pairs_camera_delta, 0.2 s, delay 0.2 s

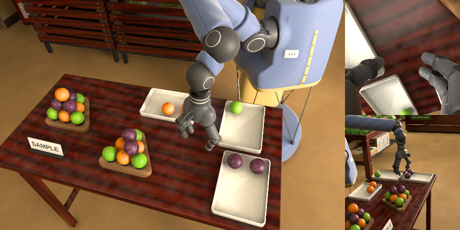R 86 78 875, 5 68 73, -72 -48 50, 69, tips 0 -46 176, 15 45 178, -15 44 178. Base. Camera 833, -6 -68 -73

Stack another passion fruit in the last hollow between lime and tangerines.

position x=+99 y=+24 z=-6 rotation rx=+0.5 ry=+8.2 rz=+7.9 grip=+1 thumb thumb_x=+0 thumb_y=+0 thumb_z=+0 index index_x=+0 index_y=+0 index_z=+0 middle middle_x=+0 middle_y=+0 middle_z=+0 | base forward=+0 left=+0 turn_left=+0.0
